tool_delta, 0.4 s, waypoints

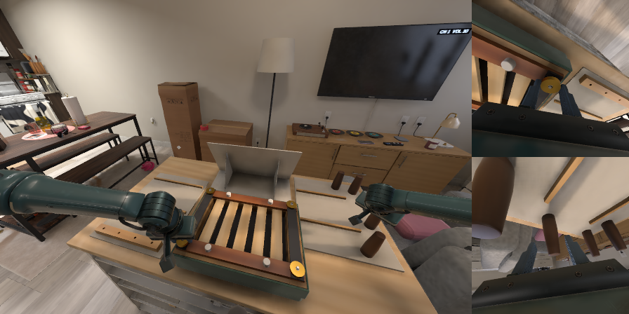R 512 478 382, 55 77 34, -52 0 85, 56. L -163 461 282, -1 96 29, -100 0 -2, 37. Base. Camera 584, 0 52 86, 100 0 0

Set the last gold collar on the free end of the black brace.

R502501546500501500500 L501500505500500500463 B500500500
